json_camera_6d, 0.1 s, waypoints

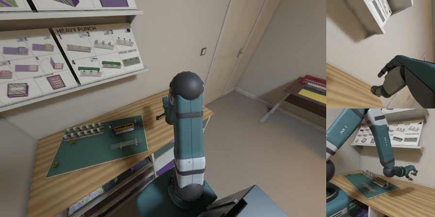R 10 -44 873, -8 2 100, -8 -100 2, 18, tips 15 21 124, 16 66 125, 6 44 74. Base. Head -30 43. Camera 770, 0 -73 -69
{"arm": {"position": [0.010, -0.044, 0.873], "rotation": [-0.993, 0.079, -0.085, -0.081, -0.997, 0.017], "gripper": 0.018, "thumb": [0.015, 0.021, 0.124], "index": [0.016, 0.066, 0.125], "middle": [0.006, 0.044, 0.074]}, "base": [0.000, 0.000, 0.000], "head": [-0.518, 0.759]}

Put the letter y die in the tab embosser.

{"arm": {"position": [0.004, -0.038, 0.882], "rotation": [-0.991, 0.088, -0.096, -0.085, -0.996, -0.031], "gripper": 0.016, "thumb": [0.015, 0.024, 0.124], "index": [0.015, 0.068, 0.125], "middle": [0.006, 0.043, 0.074]}, "base": [0.000, 0.000, 0.000], "head": [-0.514, 0.761]}
